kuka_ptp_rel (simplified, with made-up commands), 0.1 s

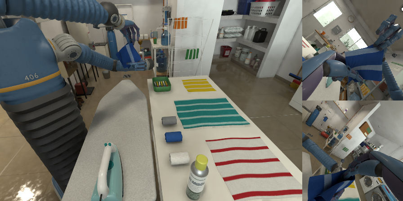R joints 120 -2 -96 99 -36 20 151, 372 456 1331, -12 39 -91, -27 87 40, 1, tips 18 32 144, 23 49 142, 6 48 141, -10 80 137. L joints 146 129 -141 126 161 -58 12, 365 424 1225, -27 -94 23, -96 24 -14, 7, tips 17 -21 145, 16 -51 142, 6 -36 78, -9 -32 69. Torso joints 466. Camera 1014 -113 1514, -55 62 -55, 76 65 -3

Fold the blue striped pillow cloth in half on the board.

R: GRIP(0.3)
L: PTP_REL {A1 -0.01, A2 -0.01, A3 0.07, A4 -0.30, A5 0.08, A6 -0.30, A7 -0.07}
L: GRIP(5.4)
